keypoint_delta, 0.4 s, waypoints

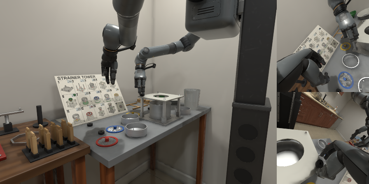R 23 141 952, 1 100 -1, -11 -1 -99, 41, tips 16 18 123, 26 75 124, 6 75 125, -13 40 67. L -129 64 768, 0 100 -4, 39 -3 -92, 35, tips 17 -21 124, 26 -73 125, 6 -73 125, -13 -40 66. Base. Camera 312, 0 15 99, 100 0 0

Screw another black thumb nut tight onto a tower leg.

R487473516506500504494500497t500500500i500500500m500500500r500500500 L500500500502500496499500504t500500500i500500500m500500500r500500500 B500500500
